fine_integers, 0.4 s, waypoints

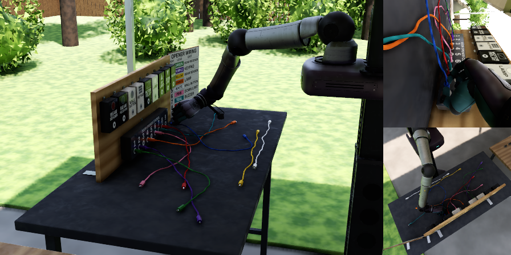R 676 -169 44, 76 16 -63, -4 98 21, 2, tips 18 34 106, 18 57 108, 7 45 62, -10 43 55, -22 42 50. Base. Camera 82 1642 645, 26 -92 -31, -96 -27 0
67594,-16894,4381,676,22577,2551,175,1800,3429,10625,1830,5715,10798,670,4492,6242,-997,4283,5538,-2201,4190,5035,0,0,0

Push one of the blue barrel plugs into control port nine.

67597,-16915,4394,660,22570,2546,0,1824,4232,10225,2046,4914,10398,670,4494,6234,-1080,4366,5540,-2146,4144,5067,-1,-1,0
